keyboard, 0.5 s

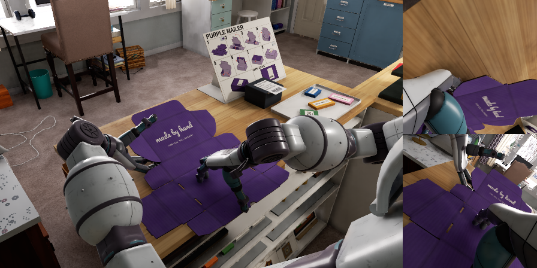R 56 634 632, 2 100 -2, -67 3 74, 119, tips 21 -25 146, 30 139 148, 5 141 147. L -143 554 772, 73 0 68, 1 -100 -1, 119, tips 21 17 150, 30 -133 152, 5 -138 152. Base. Camera 652, 0 57 82, 100 0 0

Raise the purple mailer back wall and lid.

R> d2 f13 s4 i5 j4 thumb 1 0 -1 middle 1 1 -1 L> d9 r9 s8 i3 e3 j4 index 1 1 0 middle 0 3 1
